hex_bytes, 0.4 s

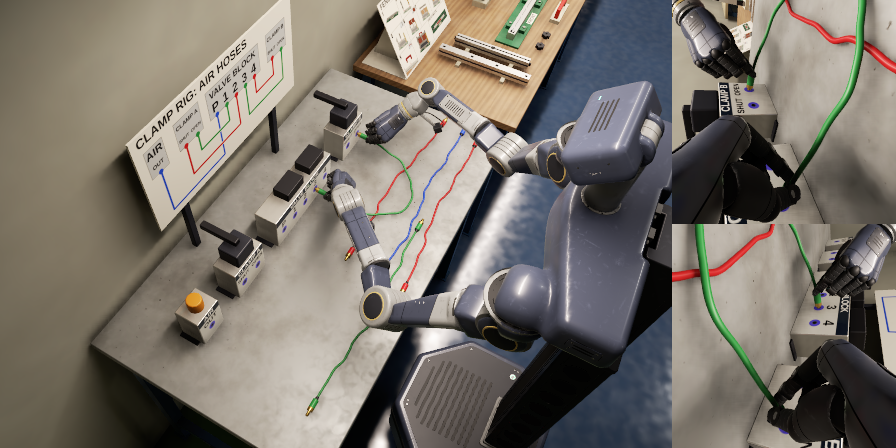R 136 1309 1235, -57 74 35, -52 0 -85, 0, tips 15 38 125, 17 55 126, 6 44 70, -10 40 61, -21 40 55. L 10 1308 1014, -56 76 34, -52 0 -86, 0, tips 15 -37 125, 16 -54 126, 6 -44 70, -10 -40 62, -21 -39 55. Base. Camera 1357, 2 82 57, 100 -2 0

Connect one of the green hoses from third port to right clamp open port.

7B57FF816800800800FFF80080080080080080080D8017C580280F7D77F58007E67AD80180D800800800FF08008008008008008007FF7FF7D18037F67D37F67F17E6800800800
